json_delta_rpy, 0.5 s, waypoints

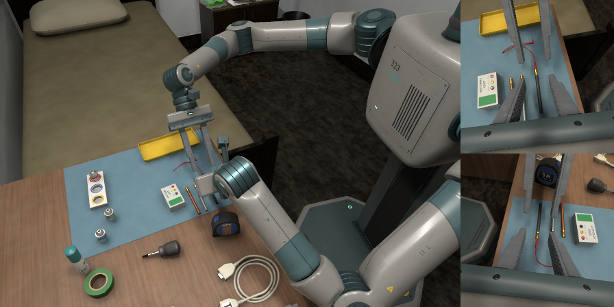R 613 -118 49, -10 67 -73, 99 15 0, 44. L 604 -54 50, 10 -65 -75, -99 -15 0, 45. Camera 697 513 733, -18 -68 -71, -97 25 0

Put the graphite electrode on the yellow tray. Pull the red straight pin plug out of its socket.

{"right": {"position": {"x": 1.5, "y": 0.6, "z": -30.6}, "rotation": {"roll": 0.0, "pitch": 0.1, "yaw": 0.5}, "grip": 0.19}, "left": {"position": {"x": 0.9, "y": -0.4, "z": -30.4}, "rotation": {"roll": 0.0, "pitch": 0.1, "yaw": 0.5}, "grip": 0.19}}
